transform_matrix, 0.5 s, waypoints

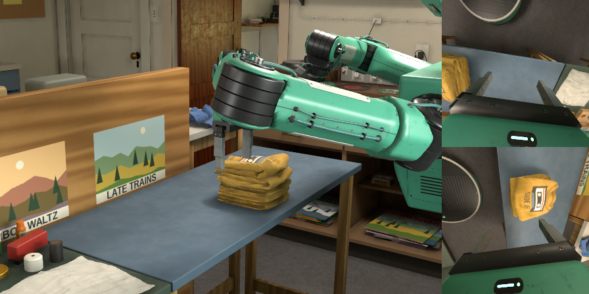R 463 -34 238, 26 0 -97, 95 15 25, 102. L 471 287 205, 1 1 -100, 2 100 1, 101. Base. Camera -235 1415 579, 53 -81 -25, -83 -55 1
right matrix: -0.149 0.955 0.257 0.463 0.988 0.154 0.001 -0.034 -0.039 0.254 -0.966 0.238; gripper: 0.102
left matrix: -1.000 0.017 0.012 0.471 0.018 1.000 0.007 0.287 -0.012 0.008 -1.000 0.205; gripper: 0.101
base: 0.000 0.000 0.000

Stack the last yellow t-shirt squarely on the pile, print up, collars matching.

right matrix: -0.169 0.965 0.203 0.464 0.985 0.173 -0.003 -0.042 -0.038 0.200 -0.979 0.253; gripper: 0.110
left matrix: -1.000 0.018 0.012 0.471 0.018 1.000 0.008 0.287 -0.012 0.008 -1.000 0.205; gripper: 0.110
